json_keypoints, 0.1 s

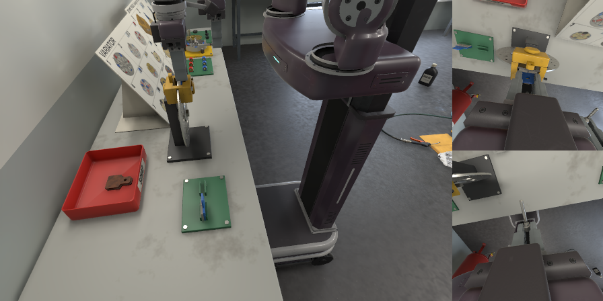R 284 -110 1061, 0 0 -100, -1 -100 0, 12. L 388 65 1054, 0 0 -100, -1 -100 0, 23. Base. Camera 330 632 1303, -5 -73 -68, -99 11 -4
{"right": {"points": [284.6, -110.3, 1181.5, 284.6, -93.9, 1061.5, 284.1, -126.3, 1061.4]}, "left": {"points": [388.2, 64.8, 1173.6, 387.9, 43.3, 1053.5, 388.3, 86.7, 1053.6]}, "base": [0.0, 0.0, 0.000]}

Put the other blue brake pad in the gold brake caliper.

{"right": {"points": [284.3, -110.4, 1181.6, 284.3, -100.2, 1061.6, 284.0, -120.2, 1061.6]}, "left": {"points": [388.4, 64.7, 1173.7, 387.7, 29.8, 1053.6, 388.4, 100.2, 1053.8]}, "base": [-0.1, 0.0, 0.000]}
